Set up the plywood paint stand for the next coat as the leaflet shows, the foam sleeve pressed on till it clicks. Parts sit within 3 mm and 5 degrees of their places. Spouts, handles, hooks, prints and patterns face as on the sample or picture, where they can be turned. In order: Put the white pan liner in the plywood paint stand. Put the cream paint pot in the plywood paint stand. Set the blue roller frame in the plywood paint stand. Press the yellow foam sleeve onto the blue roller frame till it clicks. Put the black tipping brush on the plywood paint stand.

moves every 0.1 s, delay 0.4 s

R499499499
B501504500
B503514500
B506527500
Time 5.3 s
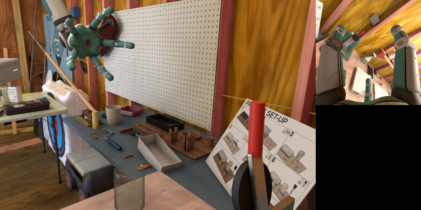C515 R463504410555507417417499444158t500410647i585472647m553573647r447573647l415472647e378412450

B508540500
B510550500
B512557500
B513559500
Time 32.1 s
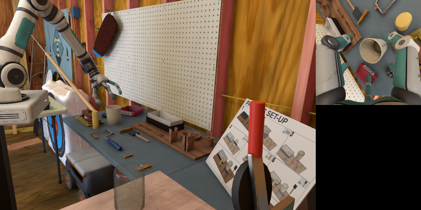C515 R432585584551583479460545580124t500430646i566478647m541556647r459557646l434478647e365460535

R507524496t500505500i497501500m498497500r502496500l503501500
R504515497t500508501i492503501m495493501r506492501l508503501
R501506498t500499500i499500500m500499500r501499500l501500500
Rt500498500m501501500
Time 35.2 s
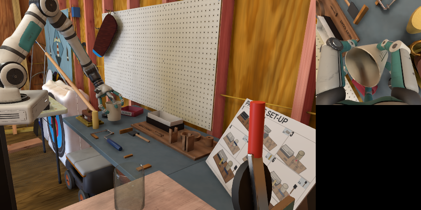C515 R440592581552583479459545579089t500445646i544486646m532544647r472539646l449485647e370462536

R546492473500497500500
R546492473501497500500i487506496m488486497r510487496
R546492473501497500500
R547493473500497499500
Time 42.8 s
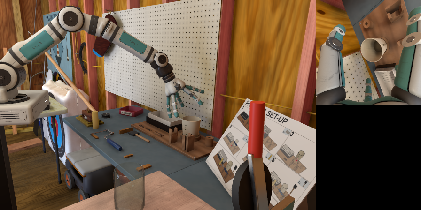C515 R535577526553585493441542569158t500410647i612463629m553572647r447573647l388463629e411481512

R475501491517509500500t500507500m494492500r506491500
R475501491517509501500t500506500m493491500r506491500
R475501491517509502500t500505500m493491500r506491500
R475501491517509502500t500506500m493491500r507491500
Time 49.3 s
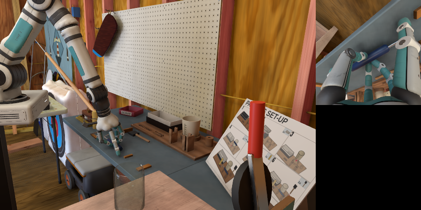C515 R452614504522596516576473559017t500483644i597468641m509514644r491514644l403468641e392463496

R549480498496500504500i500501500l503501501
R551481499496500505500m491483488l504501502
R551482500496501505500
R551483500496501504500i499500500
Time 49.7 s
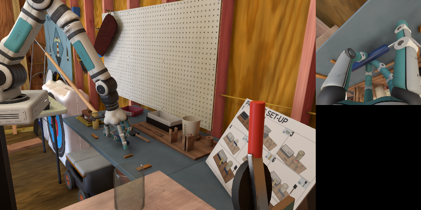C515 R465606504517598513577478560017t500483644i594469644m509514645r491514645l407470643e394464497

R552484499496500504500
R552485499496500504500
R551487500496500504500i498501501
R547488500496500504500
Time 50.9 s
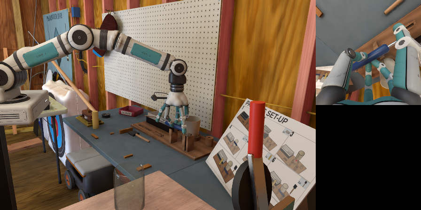C515 R524591503497600496579505561017t500483644i589471645m509513645r491513645l411471646e427506501

hold
hold
R498501499501500501500
R498503499501500503500r507483489
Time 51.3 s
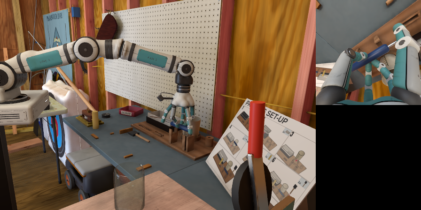C515 R527592503497600496579505561017t500483644i589471645m509513645r491513644l411471646e429510502

R499506499501500502500
R499507500
R498509500
R499511500
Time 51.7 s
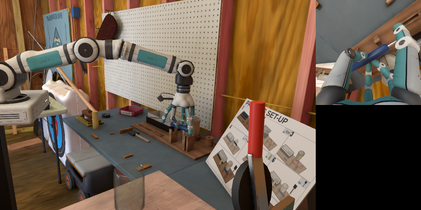C515 R527592503496600496579506561017t500483644i589471645m509513645r491513644l411471646e430513501

R499511499
R499508499
R498504499
hold
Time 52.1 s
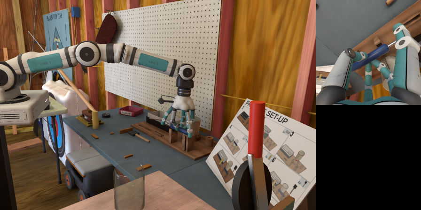C515 R527596504494600497579506561017t500483644i589471645m509513645r491513644l411471646e430515501

R499500500
hold
hold
Rt500517490m494486492r506487493
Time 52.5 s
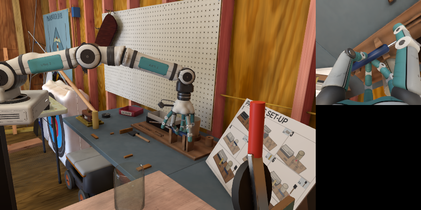C515 R527599503495600497579506561017t500483644i589471645m509513645r491513644l411471646e431516501

Rt500506497m498495498r502495498
Rt500499500m500501500r500501500
hold
Rt500500499m501501499r499501499
Rt500500499
Rt500498500m502502500r498502500
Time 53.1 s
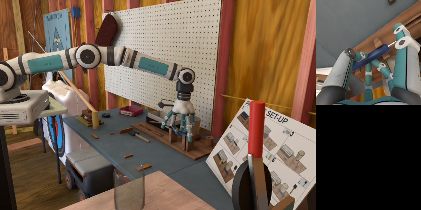C515 R528599504495600497579506561018t500482645i589471645m510514645r491514645l411471646e431517501

Rt500494501i508497496m505506501r495506501l492497496
Rt500491501i513496492m507508502r493508502l487496492
Rt500493502i513496492m505506502r495506502l483495490
Rt500497501i513496491m502503501l485495489
Ri509497493l489496491
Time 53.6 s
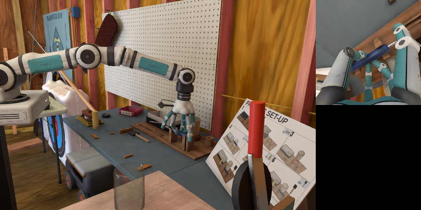C515 R528600504494600497579506561023t500479645i589471645m511516644r489516644l411471645e431517501

Ri507497494
Ri505498496l495498495
Ri505498496l494498495
hold
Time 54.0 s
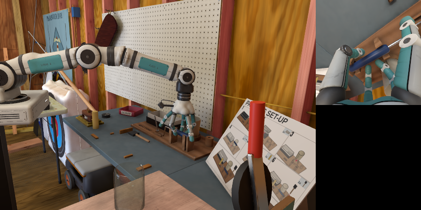C515 R527600504494600497579506561039t500472646i604466636m516522646r484522646l393465634e431517501

R499499499502500497500
R498499499505500494500l496499496
R497499498507500491500
R496500497509500488500
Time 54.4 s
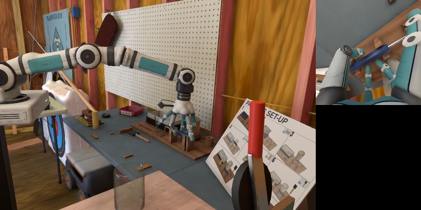C515 R528600504495600497579506561039t500472646i611464630m516522646r484522646l392465633e431517501

R496500498510500487500l497499497
R497499498511500487500
R498499498511500486500
R497500498510500486500
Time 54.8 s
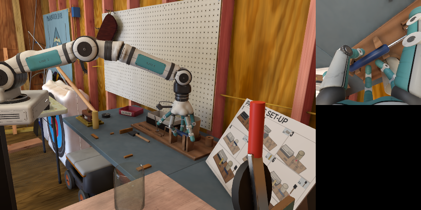C515 R527600504505600505579493561039t500472646i612463629m516522646r484522646l389464631e426503498

R497500498510500486500
R497500498511500487500t500501500m500499500r501499500l499500499
R497500497510500487500t500505500m498496500r503496500
R497500498510500487500
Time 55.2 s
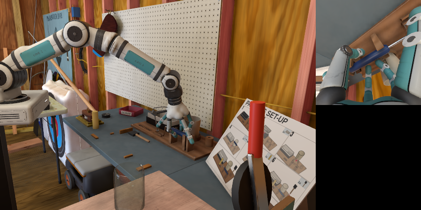C515 R527600503525595520575468558039t500472646i612463629m516522646r484522646l388464630e420492494

R498500498508500489500t500505500m497497500r503496500l498499498
R499500499506500492500t500502499m499499499r501498499l498499498
Rt500509496i497501503m495494497r504494497l500500499
Rt500501500i501500500m499498500r501499500l498499498
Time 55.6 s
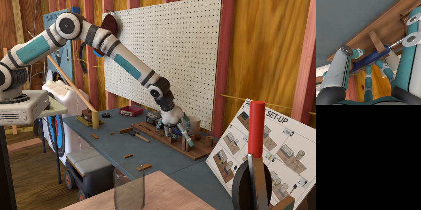C515 R527600503543584534566446552035t500475647i612463629m515521646r485521647l389464631e417487490

R499498500t500503499i499500501m498497499r502497499l499500499
Rt500509495i496501503m496494496r505493496l501500500
Rt500518489i494502505m491487491r510486491l504501504
Rt500522485i495502505m489484488r512483488l506502505
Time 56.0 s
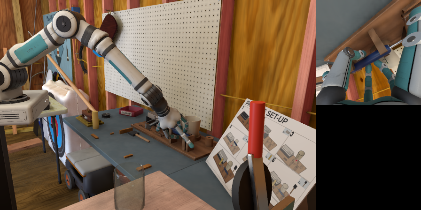C515 R527600503550577539561436547024t500481645i611464630m512517645r488517645l390464632e417487488

Ri496501503l506502505
Rt500521486i497501502m490485490r510484489l506502505
Ri497501502r509484489l506502505
Ri496502503l506502504
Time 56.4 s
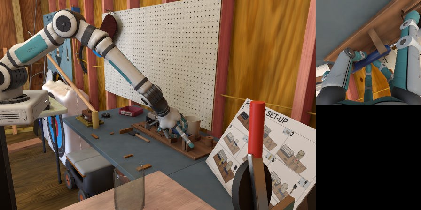C515 R527600503550577539561436547020t500483644i605466636m510515644r490515644l391465633e417487488

R499498500i495502503
R499493500499500501500
R500489500498500503500m491484490r509483489l504501502
R500489500495499507500i497501502l505502503
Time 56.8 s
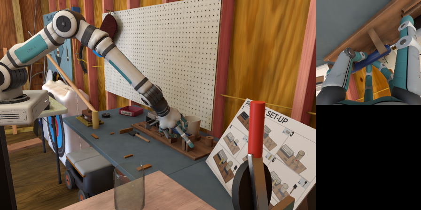C515 R527600503550577539561436547019t500483644i601467639m510515644r491515644l398467638e417487488

R500493500492500510500i496501502r508483489l505502503
R501496500493500509500
R501498500495500506500i498500501l503501501
R499498500497500504500i498501501
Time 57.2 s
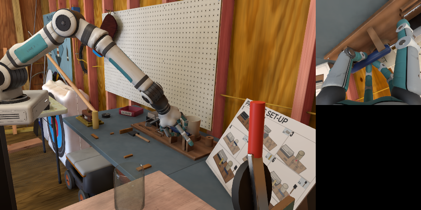C515 R527598503548580538563439549019t500483644i596469642m510515644r491515644l403468641e416486489

hold
Rl502501501
hold
hold
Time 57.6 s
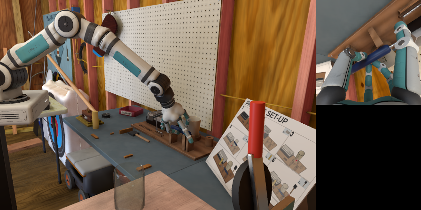C515 R527597503538588530569452554019t500483644i593470644m510515644r491514644l408470644e417487492

R500501499501499500500
R500504499
R499508499501499500500
R499510500i499500500m492484489r507483489
R499506500
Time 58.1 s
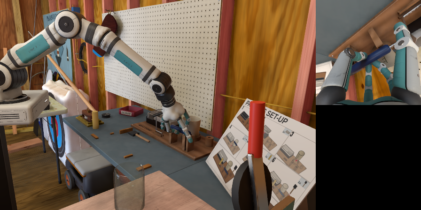C515 R527597503537588530569453554019t500483644i591471645m510515644r491514644l410471645e418488491

R499501500
Ri499500500
hold
Rt500516490m494487492r506487492
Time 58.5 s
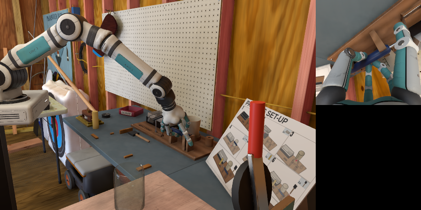C515 R527601503536588531569452555019t500483644i590471645m510514644r490514644l411471645e419490491

Rt500506497m498496498r502495498
Rt500499500i501500500m500501500r499500500
Rr500501500
Rm501500500r499501500
Rt500500499m501500500
Rt500497500m502502500r498502500
Rt500492500i507498496m506506500r494507500l492497496
Rt500489502i513496492m507508501r493508501l485495491
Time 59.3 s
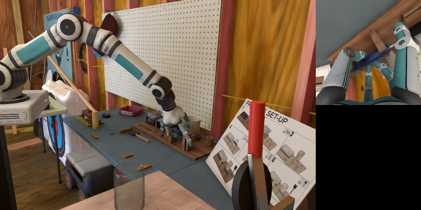C515 R527601503536588531569452555023t500481644i590471645m510516645r490516645l411471645e419490491

Rt500492502i515495491l482494488
R499498499i515495490m503504502
R496491498t500499501i511496492r499501501l490497492
R493483495i507498494l494498495
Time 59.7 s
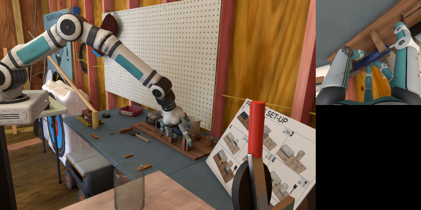C515 R527601503536588531569452555036t500474645i595469642m515521645r485521645l404469642e419490491

R490471492l495498496
R487464490i502499498
R488467492
R491477494
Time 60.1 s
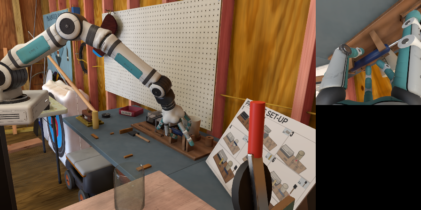C515 R526597502536588531569452555045t500470646i610464632m518525647r482525646l390464631e417487491

R496489497
hold
R499499499
hold
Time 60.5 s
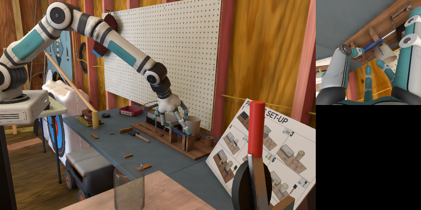C515 R521584498537588531569452555045t500470646i612463630m518525647r482524646l387463629e410479490

hold
R499499500
Rt500497501i499500500m502502501r498503501l501501501
Rt500483505i493502506m510514505r490514505l508503507
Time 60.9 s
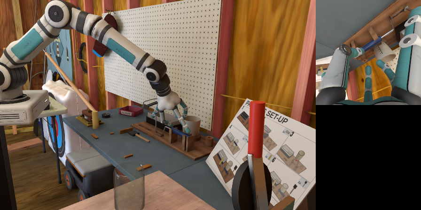C515 R521584498536588531569452555045t500470646i612463630m518525647r482524646l387463629e410479490

Rt500466505i484505512m523531505r477531505l517506512
Rt500451501i479507513m530541500r471539501l523507515
Rt500458496i482506509m526536495r474536495l521506511
Ri490504504l513504507
Rt500486496r492511496l506502503
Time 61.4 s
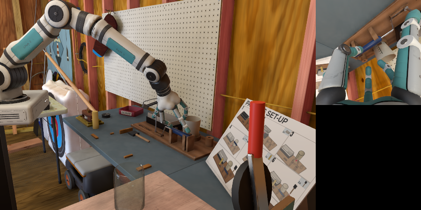C515 R521584498536588531569452555075t500454651i604466637m527537651r474537651l394466635e410479490

Ri500500499
hold
R494498502501502501500t500512500i497501500m498497500r502497500l503501500
R485497508504505501500t500514500i494502500m496494500r504494500l507502500
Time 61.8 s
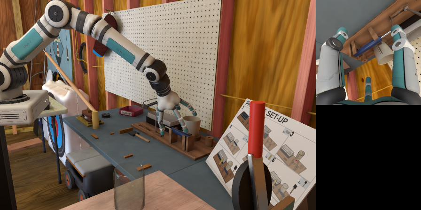C515 R521584498536588531569452555158t500412647i585473647m552571647r449571647l413472646e410479490

R473494514507508501500t500512500i491503500m494492500r506492500l509503500
R462492520510512502500t500508500i490503500m494492500r506491500l510503500
R456491524512514503500t500506500i490503500m494492500r506491500l510503500
R454492525512514504500i490503500m494491500r506491500l510503500
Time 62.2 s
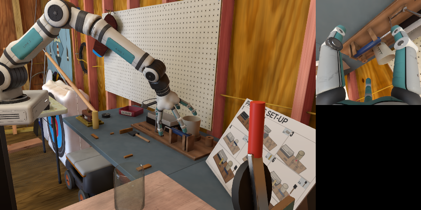C515 R519583500537587532571452551153t500418647i582473647m550569647r450569647l417473647e408476490

R454492524512513505500t500504500i490503500m493491500r507491500l510503500
R454492524513513506500t500504500i490503500m493491500r507491500l510504500
R454493524513513507500t500506500i490503500m493491500r507491500l510504500
R454494525512513509500t500507500i490503500m493491500r507491500l510504500
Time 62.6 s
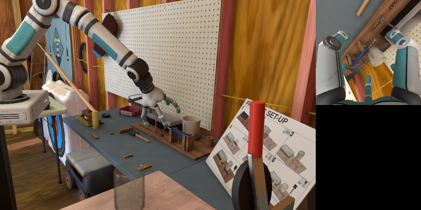C515 R501580510540583538581448527130t500427647i570477647m543559647r457559647l430477647e395465493

R455495524511512510500t500508500i490504500m493490500r507491500l511503500
R457497523510511511500t500508500i489504500m493490500r507491500l511503500
R458498523509511513500t500509500i489504500m493490500r507490500l511503500
R459499522508510515500t500508500i489503500m493490500r507490500l511504500
